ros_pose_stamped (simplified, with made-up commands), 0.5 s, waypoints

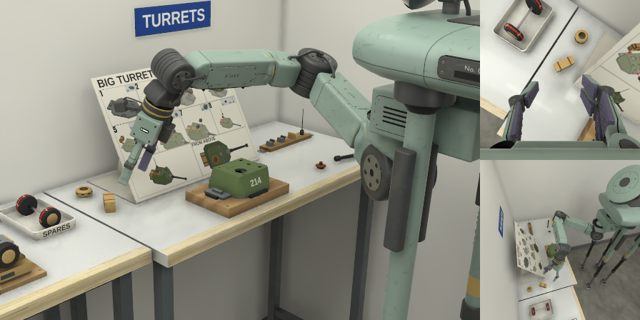R 683 304 104, 36 20 -91, 62 -78 7, 75. Base. Camera -461 989 612, 71 -61 -34, -65 -76 2
pose: {position: {x: 0.6832, y: 0.3040, z: 0.1036}, orientation: {x: -0.921, y: -0.327, z: -0.207, w: 0.036}}
gripper: {position: 0.0750}
base: {forward: 0.0000, left: 0.0000, turn_left: 0.000}

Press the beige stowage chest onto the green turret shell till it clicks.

pose: {position: {x: 0.7244, y: 0.3366, z: 0.0770}, orientation: {x: -0.868, y: -0.489, z: -0.092, w: -0.001}}
base: {forward: 0.0000, left: -0.0001, turn_left: 0.000}
